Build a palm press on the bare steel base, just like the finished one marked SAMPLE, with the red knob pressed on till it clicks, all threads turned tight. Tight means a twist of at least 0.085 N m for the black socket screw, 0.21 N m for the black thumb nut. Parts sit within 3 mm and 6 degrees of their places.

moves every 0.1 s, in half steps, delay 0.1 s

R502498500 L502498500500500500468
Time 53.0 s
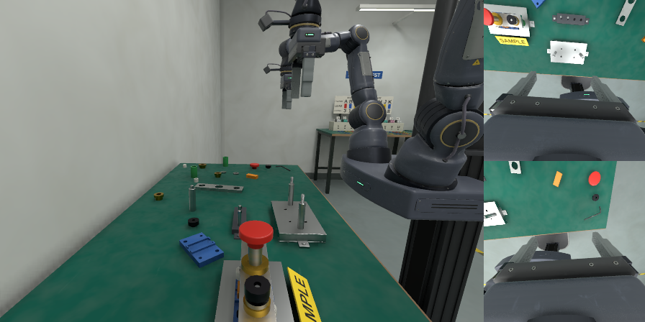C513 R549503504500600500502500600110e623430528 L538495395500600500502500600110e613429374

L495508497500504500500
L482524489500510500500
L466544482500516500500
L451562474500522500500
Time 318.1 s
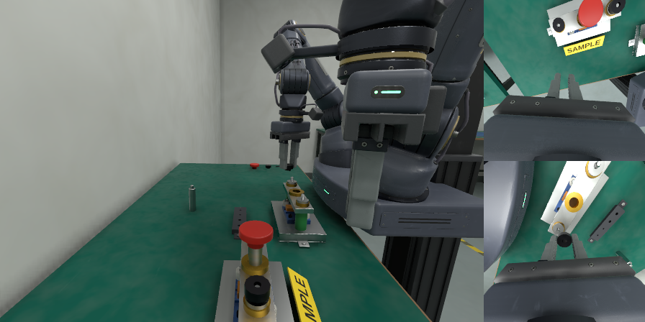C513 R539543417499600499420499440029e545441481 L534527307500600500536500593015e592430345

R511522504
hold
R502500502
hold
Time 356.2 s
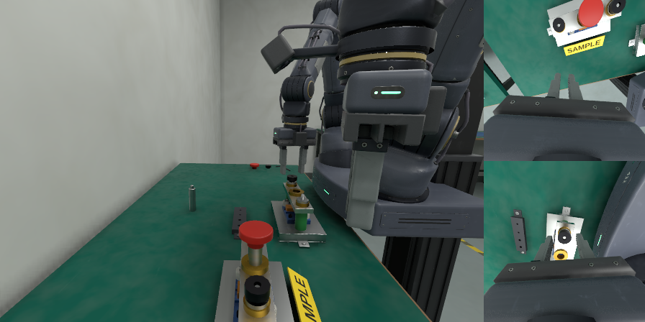C513 R541546420500600500597500526046e573429462 L534527307500600500536500593015e592430345

R498496594500466500500
R496510606500462500500
R497518610500462500500
R497518610500462500500
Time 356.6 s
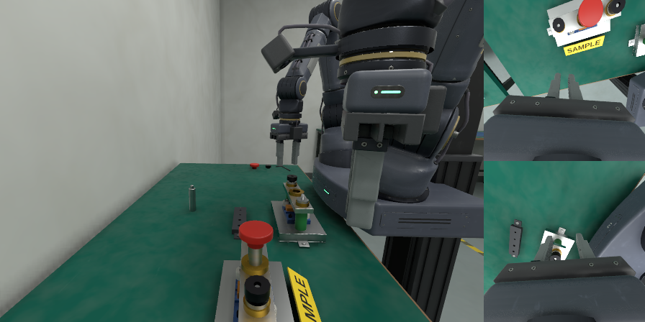C513 R540547441500600500587500550046e573427477 L534527307500600500536500593015e592430345

R497518610500460500500
R498518612502460502500
R497518610502462502500
R497516608502462500500
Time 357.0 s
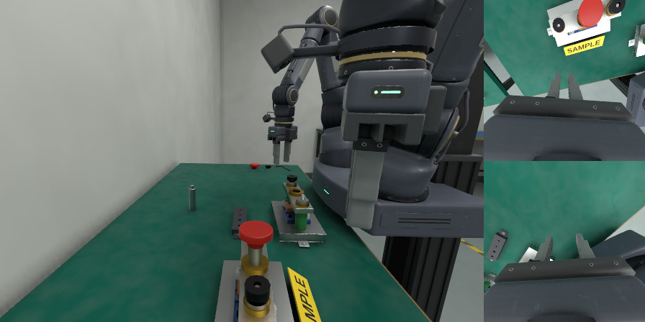C513 R540550462500600500571500570046e574427488 L534527307500600500536500593015e592430345

R497516610502462500500
R497518608500462502500
R497518608500462502500
R495518609502460500500
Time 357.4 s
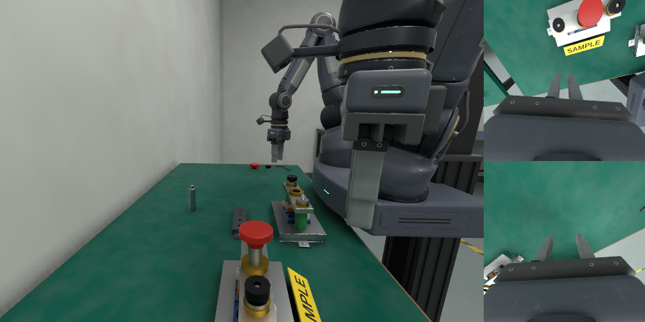C513 R539554484500600499549501587046e577429499 L534527307500600500536500593015e592430345

R494518613502460500500
R495518609502462500500
R496518612502460502500
R497516608502462502500
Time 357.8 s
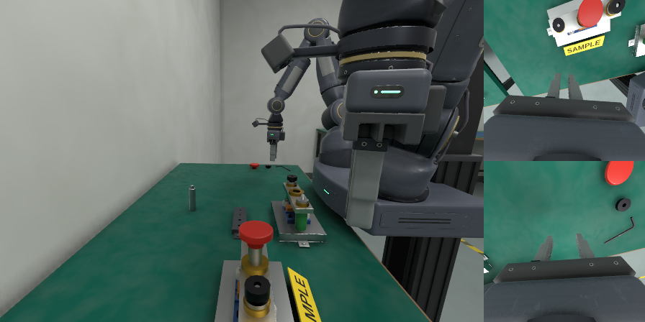C513 R538558508500600499522501598046e576431507 L534527307500600500536500593015e592430345

R497516608502462500500
R494518607502460500500
R494522607500460500500
R497526598500464500500
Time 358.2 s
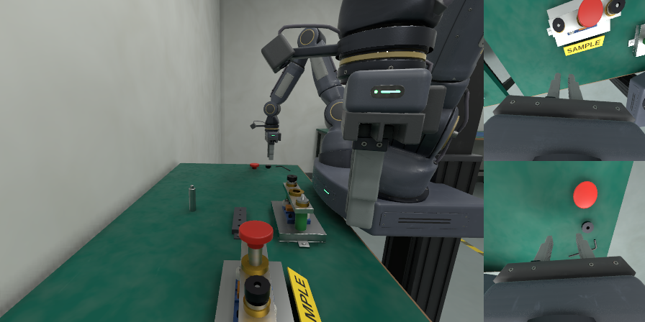C513 R537562531500600500493500600046e573435514 L534527308500600500536500593015e592430345

R500534569502476502500
R500538533502488502500
R500526510
hold
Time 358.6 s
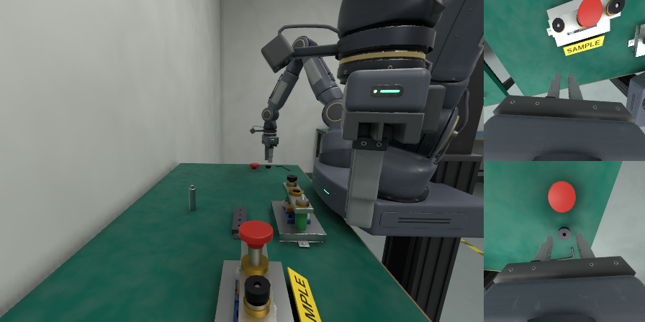C513 R537570543500600500478500598046e568442523 L534527308500600500536500593015e592430345

hold
hold
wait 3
R502500498
hold
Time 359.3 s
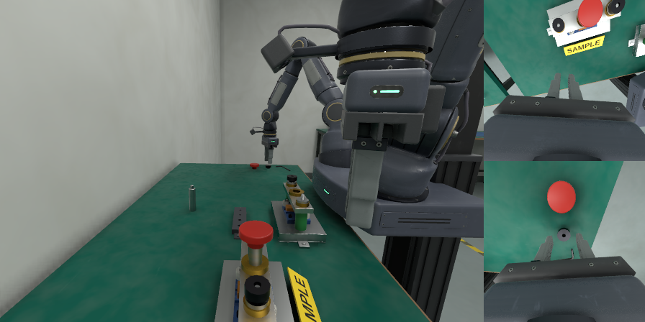C513 R537570543500600500478500598046e568442523 L534527308500600500536500593015e592430345

hold
hold
R502512500
R502526500
R502530500
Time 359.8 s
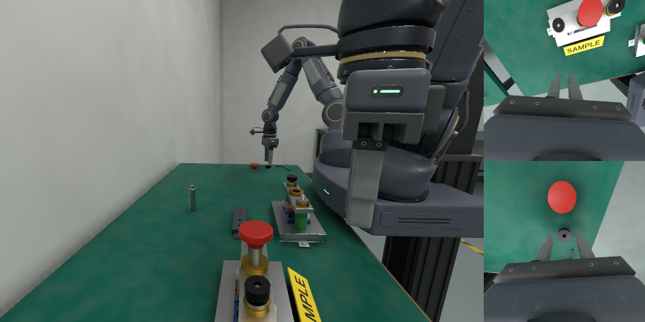C513 R537571543500600500478500598046e567443524 L534527308500600500536500593015e592430345

R502526500
R502514500
hold
hold
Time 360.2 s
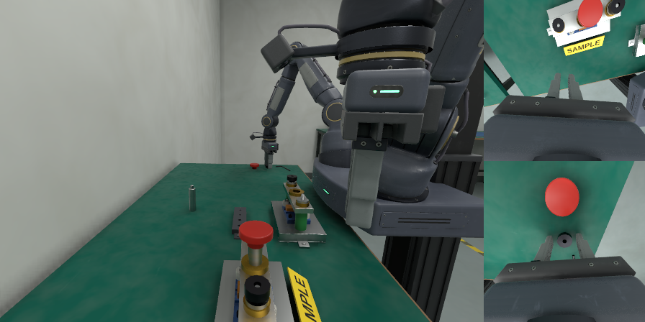C513 R537577543500600500478500598046e563446526 L534527308500600500536500593015e592430345

R502498500500500500460
R502500500500500500460
R502500500500500500460
hold
R502498500500500500464
hold
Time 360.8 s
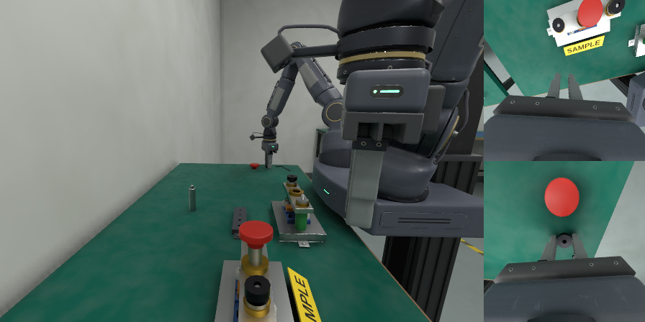C513 R537577543500600500478500598029e563446526 L534527308500600500536500593015e592430345

hold
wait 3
R501476496500498500500
R501454486500494500500
R504450455500482500500
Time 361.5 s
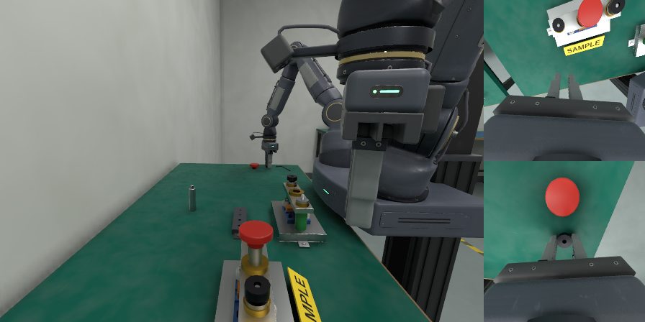C513 R537575542500600500478500597028e564445525 L534527308500600500536500593015e592430345

R505460424500470500500
R504468406500464500500
R505472402500460500500
R505476402498460500500
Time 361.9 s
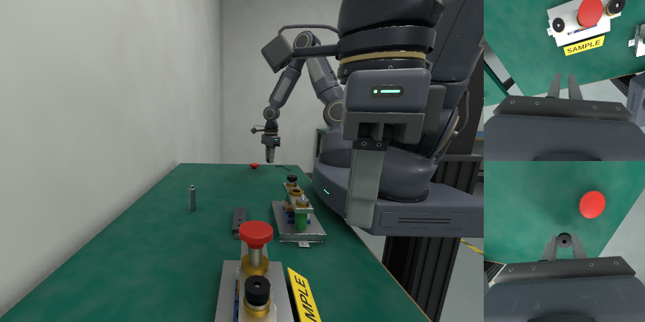C513 R537565526500600501456499590028e571436515 L534527308500600500536500593015e592430345

R505478404498462500500
R505476402500462500500
R505476400500460500500
R505476402498460500500
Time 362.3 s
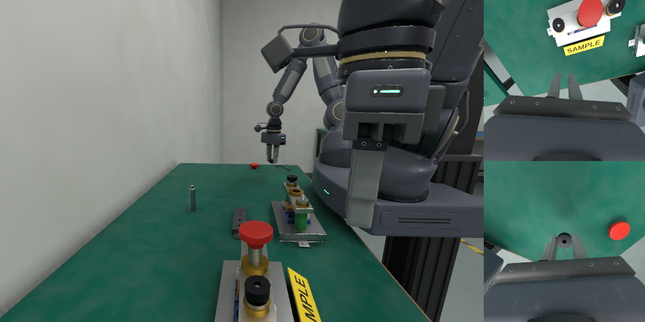C513 R538561508500600501435499576028e574433510 L534527308500600500536500593015e592430345

R505478402498460500500
R505478404498462500500
R505476404500462498500
R505476404500462498500
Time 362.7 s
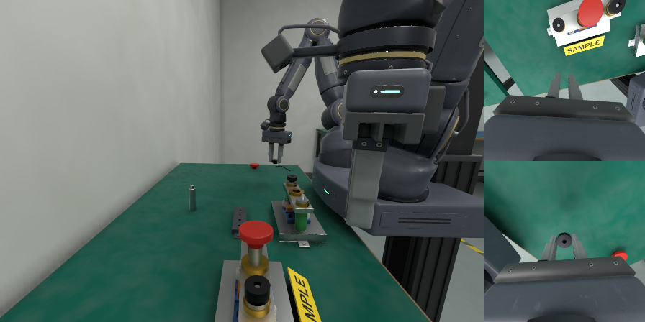C513 R538556486499600500416499554028e575431506 L534527307500600500536500593015e592430345

R505476402498460500500
R505478404498460500500
R505478402498460500500
R505476402498462500500
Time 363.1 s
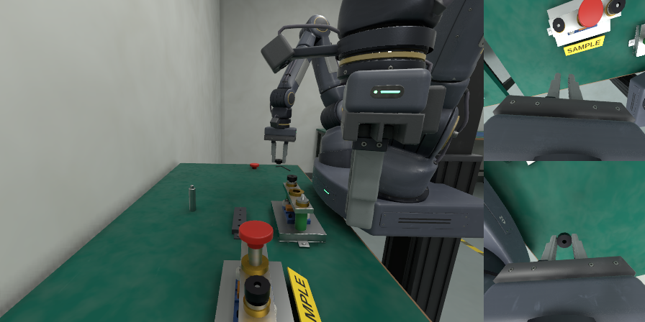C513 R539551465500600501404499527028e571430500 L534527307500600500536500593015e592430345

R505476404498462498500
R505476404500462498500
R505478404500462500500
R503480404498460500500
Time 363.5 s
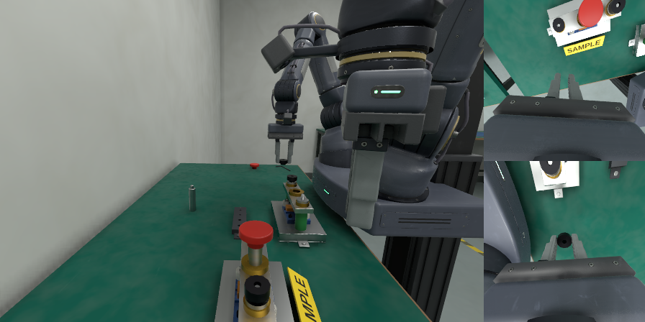C513 R539546444500600501400500498028e564431492 L534527307500600500536500593015e592430345

R503482404498460500500
R505486404500462500500
R505488404500462500500
R505490404498460500500
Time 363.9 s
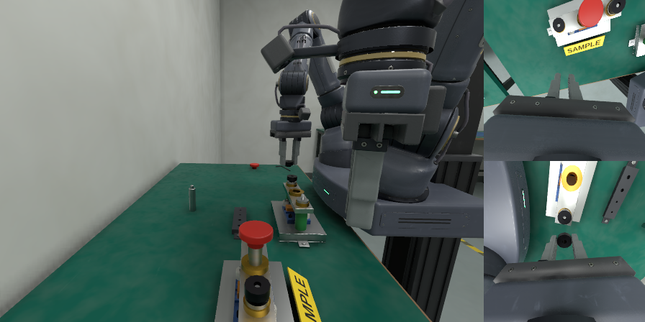C513 R540543423500600501405500470028e557433480 L534527307500600500536500593015e592430345

R505494404498460500500
R505494404498460500500
R506494406498462500500
R506498406498462500500
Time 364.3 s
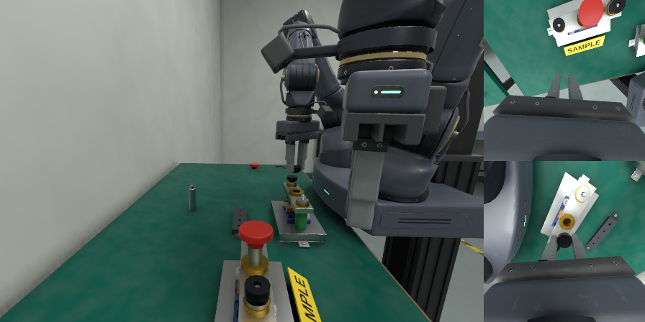C513 R540541402500600500418501443028e550439466 L534527307500600500536500593015e592430345

R505506412500464502500
R503522438500474502500
R503534469498488500500
R501526492498496500500
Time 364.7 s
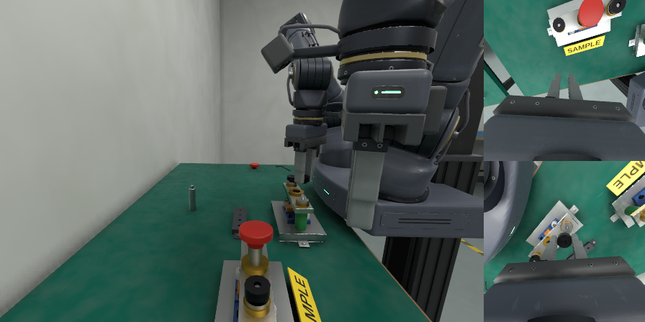C513 R541543384500600501434501425028e545446452 L534527307500600500536500593015e592430345

R502508500
hold
hold
hold
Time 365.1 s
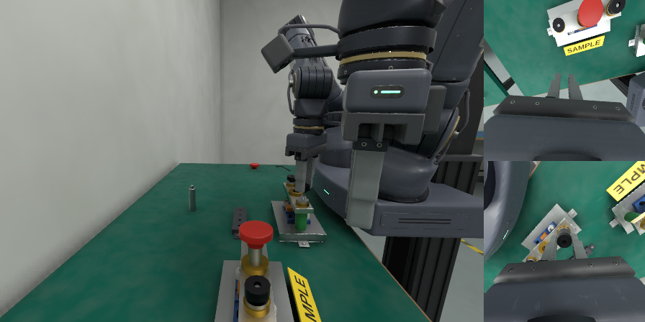C513 R541547383500600500436500423028e544448450 L534527307500600500536500593015e592430346

hold
R501498504
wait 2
R503498504
hold
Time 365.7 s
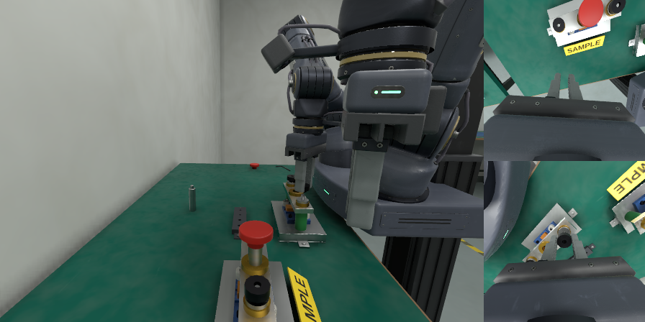C513 R541547383500600500436500423028e544448450 L534527307500600500536500593015e592430345

hold
R502502502
R502506502
R502508502
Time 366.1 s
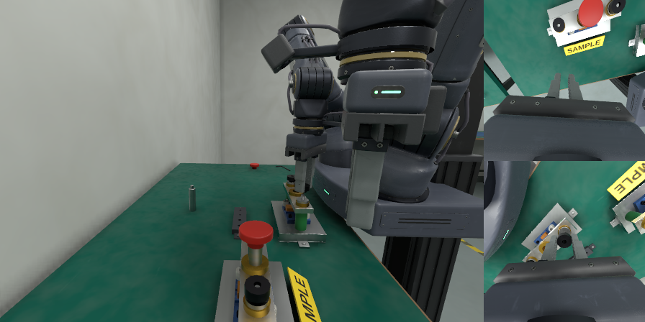C513 R541547383500600500436500423028e544448450 L534527307500600500536500593015e592430345

R502510502
R502510502
R502510502
R500508502
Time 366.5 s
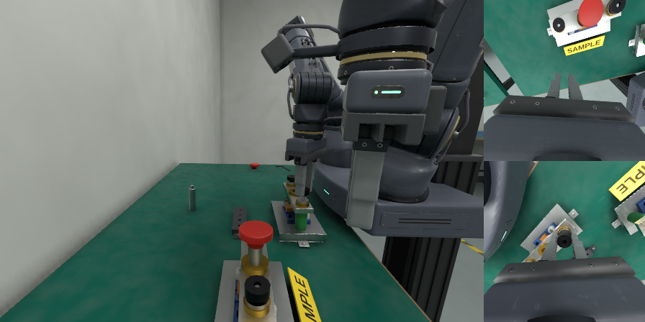C513 R541550383500600500436500423028e544449449 L534527307500600500536500593015e592430345

R500510502
R502508502
R502498502
hold
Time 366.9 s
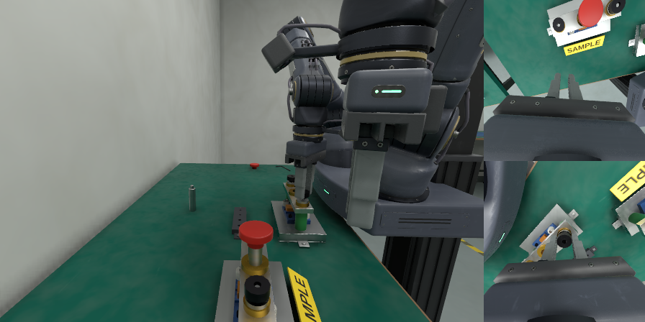C513 R541551383500600500436500423028e544449448 L534527307500600500536500593015e592430345

hold
hold
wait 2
R500498502500544500500
R500498502500586500500
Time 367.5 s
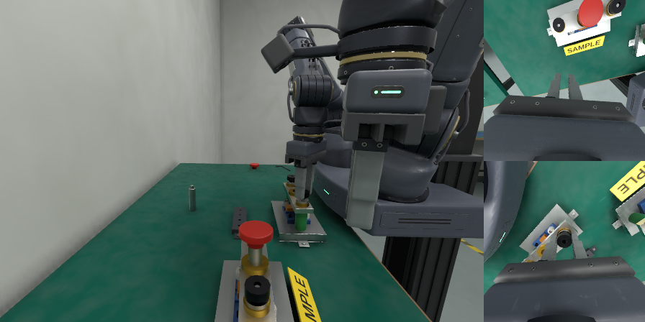C513 R541551383500600500427500432028e545449448 L534527307500600500536500593015e592430345

R500498502500602500500
R500498502500606500500
R500498502500606500500
R502498502500604500500
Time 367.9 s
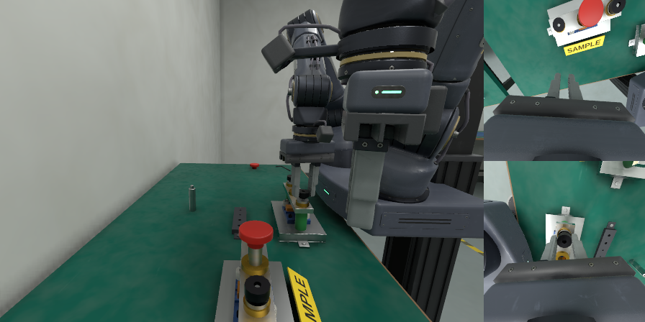C513 R541551383500600500400500491028e550446445 L534527307500600500536500593015e592430345

R502498502500606502500
R502498502500604502500
R502498502500602500500
R502498502500602500500
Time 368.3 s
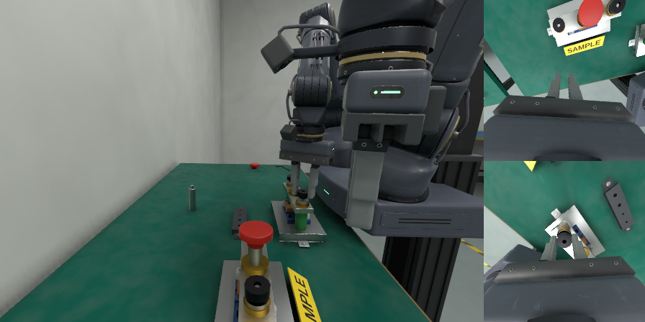C513 R541551383500600500429500571028e559442441 L534527307500600500536500593015e592430345

R502498502500606500500
R502498502500606500500
R502498502500606502500
R502498502500604502500
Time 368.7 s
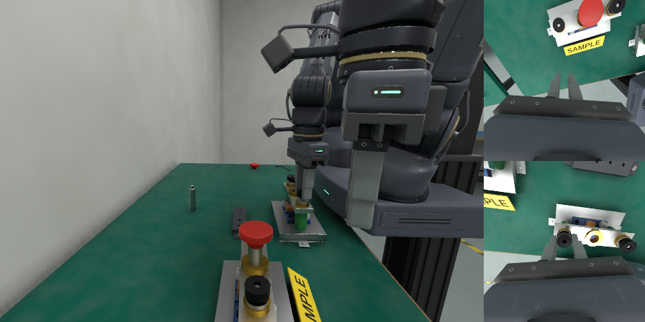C513 R541551383500600500500500600028e568441436 L534527307500600500536500593015e592430345

R502498502500602500500
R502498502500604500500
R502498502500606500500
R502498502500604500500
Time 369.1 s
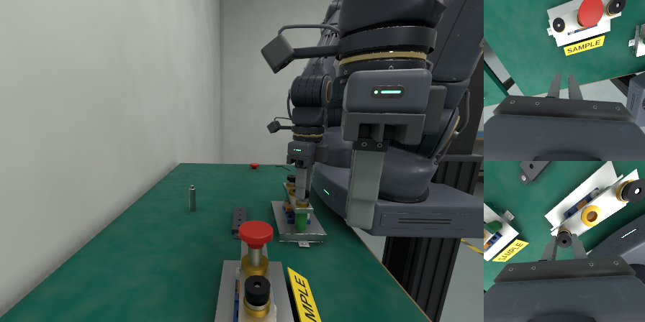C513 R541551383500600500562500579028e574441433 L534527307500600500536500593015e592430345

R502498502500604500500
R502498500500596502500
R502498500500560502500
R502498500498524500500
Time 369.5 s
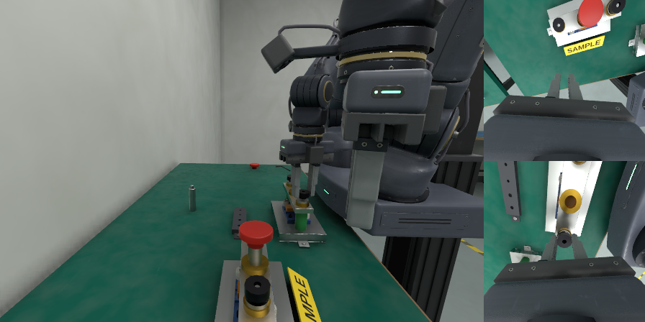C513 R541551383500600501598500518028e582442428 L534527307500600500536500593015e592430345

R502498500498504500500
hold
R502498500500498500510
R502498500500498500509
hold
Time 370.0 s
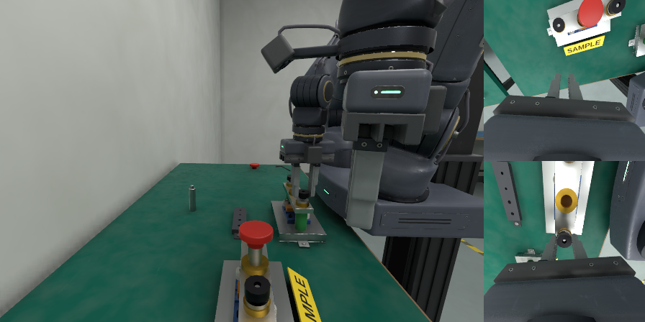C513 R541551383500600501599500514028e583443427 L534527307500600500536500593015e592430345

hold
R501500504500492500500
R501500504500456500500
R501500504500416500500
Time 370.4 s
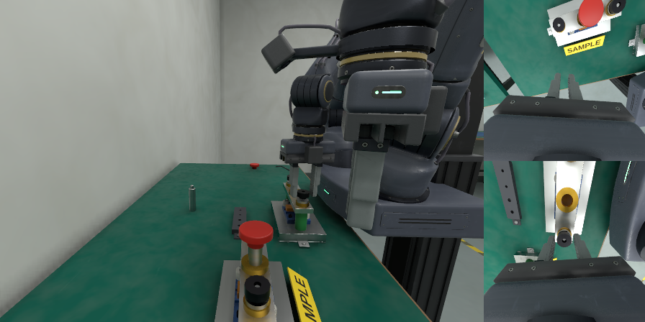C513 R541551383500600501598500519037e583443427 L534527307500600500536500593015e592430345

R502498502500396500500
R502498502500392500500
R500498502500394500500
R500500502500392500500
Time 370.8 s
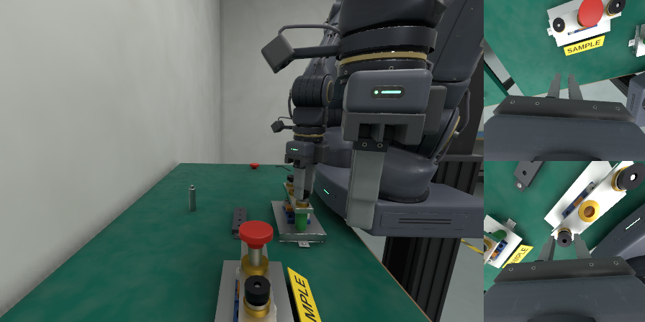C513 R541551383500600500550500587037e573441433 L534527307500600500536500593015e592430345

R502498502500392500500
R502498502500394500500
R503498504500396500500
R503500504500394500500
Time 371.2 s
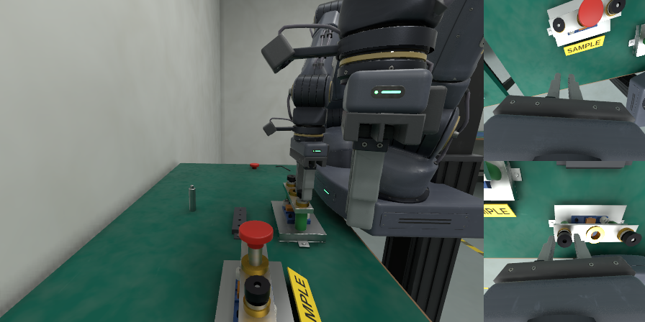C513 R541551383499600500482500598037e567441437 L534527307500600500536500593015e592430345

R502500502500394500500
R500498502500394500500
R500498502500392500500
R502498502502392500500
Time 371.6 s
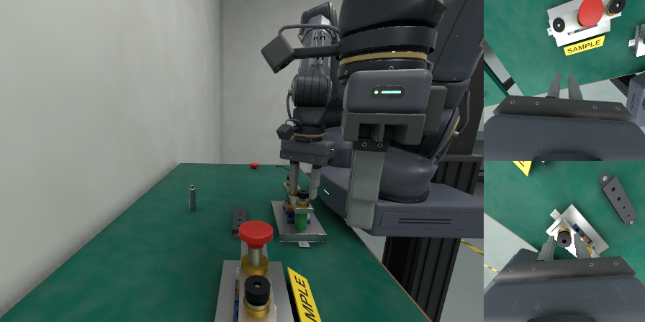C513 R541551383500600500418500557037e559442441 L534527307500600500536500593015e592430345

R502500502502392500500
R502500502500394500500
R502498502500392500500
R502498502500394500500
